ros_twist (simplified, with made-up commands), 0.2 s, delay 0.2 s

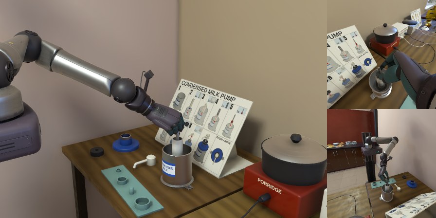R 613 3 199, 56 26 -79, 42 -91 0, 0, tips 18 36 124, 16 57 125, 7 45 63, -10 42 56, -22 42 51. Base. Camera -54 -857 644, 55 77 -33, 81 -58 0

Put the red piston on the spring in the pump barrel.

twist: {linear: {x: 0.000, y: 0.000, z: 0.000}, angular: {x: 0.00, y: 0.00, z: 0.00}}
gripper: {position: 0.000}
thumb: {thumb_x: 0.000, thumb_y: 0.000, thumb_z: 0.000}
index: {index_x: 0.000, index_y: 0.000, index_z: 0.000}
middle: {middle_x: 0.000, middle_y: 0.000, middle_z: 0.000}
ring: {ring_x: 0.000, ring_y: 0.000, ring_z: 0.000}
little: {little_x: 0.000, little_y: 0.000, little_z: 0.000}
cmd_vel: {linear: {x: 0.000, y: 0.000}, angular: {z: 0.00}}
